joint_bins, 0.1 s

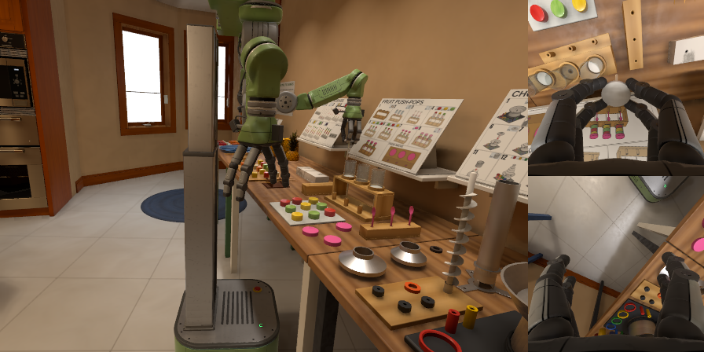R joints 92 -17 78 55 112 157 -24, 67 -603 237, 0 0 -100, 71 70 0, 126, tips 18 -74 147, 18 74 147, -18 74 147, -18 -74 147. L joints -17 -2 75 44 111 158 39, 516 64 267, 0 0 -100, -2 100 0, 25, tips 18 21 146, 18 -21 146, -18 -20 146, -18 21 146. Torso joints 793. Base. Camera 18 -1222 415, 9 97 -24, 100 -8 5

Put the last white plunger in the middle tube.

128 128 128 128 128 128 128 255 128 128 128 128 128 128 128 128 128 128 128 128 121 141 126 119 124 132 131 21 128 128 128 128 128 128 128 128 128 128 128 128 128 128 128 128
